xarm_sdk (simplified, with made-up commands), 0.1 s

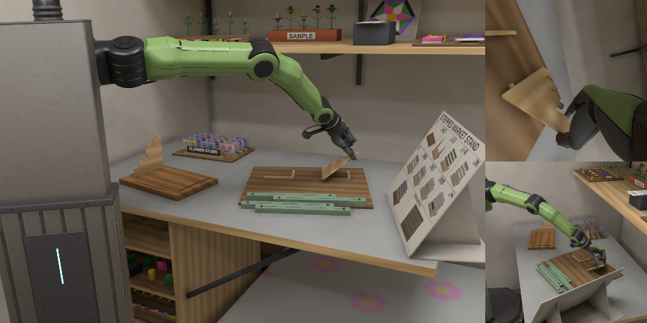R 280 -839 101, -21 -57 -79, 96 -28 -5, 19, tips 15 23 124, 15 70 125, 6 44 67, -10 41 60. Base. Camera -1161 -301 559, 95 -11 -30, -13 -99 -3
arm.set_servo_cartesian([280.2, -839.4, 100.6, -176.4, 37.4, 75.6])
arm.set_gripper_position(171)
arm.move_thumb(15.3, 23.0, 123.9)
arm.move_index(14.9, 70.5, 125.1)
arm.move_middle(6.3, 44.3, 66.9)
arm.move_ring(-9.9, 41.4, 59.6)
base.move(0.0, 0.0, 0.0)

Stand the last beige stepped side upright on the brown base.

arm.set_servo_cartesian([278.3, -837.2, 125.3, -176.3, 37.7, 75.5])
arm.set_gripper_position(37)
arm.move_thumb(15.4, 27.8, 123.0)
arm.move_index(16.0, 65.2, 124.2)
arm.move_middle(6.3, 44.3, 67.3)
arm.move_ring(-10.0, 41.2, 59.9)
